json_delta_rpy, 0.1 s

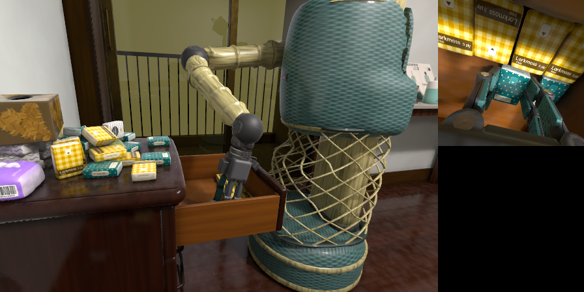R 482 342 517, 24 4 -97, -14 99 0, 47. Base. Camera 580 924 872, -12 -95 -29, -99 12 3

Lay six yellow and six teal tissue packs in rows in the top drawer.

{"arm": {"position": {"x": 0.8, "y": 0.4, "z": -2.3}, "grip": 0.53}}
